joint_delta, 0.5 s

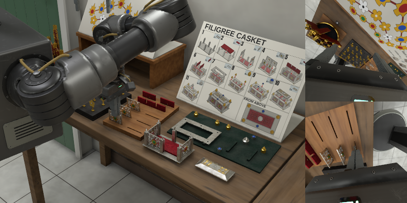R joints 105 1 -109 118 -66 4 99, 390 -27 56, 0 0 -100, -96 -27 0, 1. L joints 143 26 -143 96 -62 43 -173, 535 318 287, 0 0 -100, 64 -77 0, 110. Torso joints 620. Base. Camera -223 -975 788, 54 66 -52, 78 -63 1

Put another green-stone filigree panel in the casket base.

R529513523516491530508499 L500500500501500500501500 B500500500
